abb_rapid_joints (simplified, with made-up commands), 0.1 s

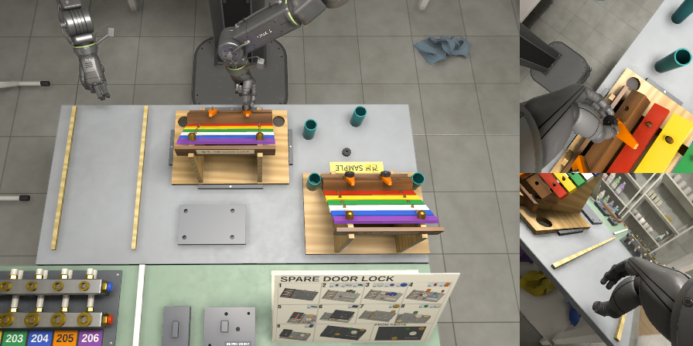R joints -17 72 -3 115 49 -39 22, 449 -374 90, 10 0 -100, 98 20 10, 30, tips 13 18 104, 20 61 105, 5 61 106, -8 34 56, -18 33 50. L joints 98 11 -127 100 75 -64 -99, 505 51 94, 77 -1 -64, 61 -29 74, 16, tips 14 -23 104, 20 -50 104, 5 -54 105, -8 -36 47, -18 -35 43. Torso joints 763. Base. Camera 1126 77 1246, -34 1 -94, 1 100 0
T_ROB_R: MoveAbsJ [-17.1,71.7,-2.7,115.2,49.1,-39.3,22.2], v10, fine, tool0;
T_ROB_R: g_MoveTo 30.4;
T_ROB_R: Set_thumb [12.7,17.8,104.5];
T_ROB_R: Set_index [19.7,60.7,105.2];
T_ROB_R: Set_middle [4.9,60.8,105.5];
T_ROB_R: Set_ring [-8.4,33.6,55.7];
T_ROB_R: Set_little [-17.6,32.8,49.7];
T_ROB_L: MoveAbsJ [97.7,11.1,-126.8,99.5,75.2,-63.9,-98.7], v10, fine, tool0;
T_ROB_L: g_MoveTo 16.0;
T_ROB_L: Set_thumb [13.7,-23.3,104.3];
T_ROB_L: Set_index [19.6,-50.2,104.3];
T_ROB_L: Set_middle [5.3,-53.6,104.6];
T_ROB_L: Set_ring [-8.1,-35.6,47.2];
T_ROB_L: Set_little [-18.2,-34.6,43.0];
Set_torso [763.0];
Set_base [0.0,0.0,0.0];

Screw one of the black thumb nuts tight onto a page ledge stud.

T_ROB_R: MoveAbsJ [-17.3,71.9,-2.5,115.3,49.3,-39.3,22.2], v10, fine, tool0;
T_ROB_R: g_MoveTo 30.3;
T_ROB_R: Set_thumb [12.9,17.9,104.1];
T_ROB_R: Set_index [19.6,59.9,105.2];
T_ROB_R: Set_ring [-8.5,33.3,55.4];
T_ROB_R: Set_little [-18.1,32.8,49.2];
T_ROB_L: MoveAbsJ [98.1,2.6,-130.2,96.3,75.5,-73.5,-109.8], v400, fine, tool0;
T_ROB_L: g_MoveTo 0.6;
T_ROB_L: Set_thumb [12.7,-34.2,101.1];
T_ROB_L: Set_index [19.3,-48.1,103.7];
T_ROB_L: Set_middle [5.2,-49.1,103.4];
T_ROB_L: Set_ring [-8.1,-35.8,47.0];
T_ROB_L: Set_little [-17.9,-34.6,43.0];
Set_base [0.1,0.0,0.0];
